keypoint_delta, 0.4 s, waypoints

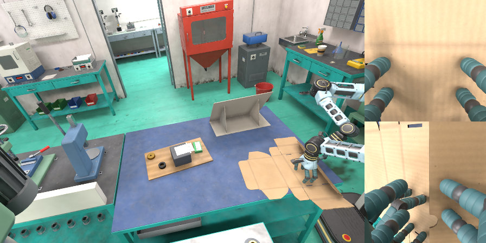R 622 872 749, -66 75 -1, 75 66 2, 31, tips 19 -25 131, 19 22 130, -19 26 131, -19 -25 131. L 550 919 665, -1 100 0, -2 0 100, 70, tips 19 43 131, 19 -43 131, -19 -43 131, -19 43 131. Base. Camera 936, -8 58 81, 99 13 0

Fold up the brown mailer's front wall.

R505471516511508459518508485t500499500i500503501m500494499r500500500 L500510499500499505500500496t500500500i500500500m500503501r500501500 B500500500
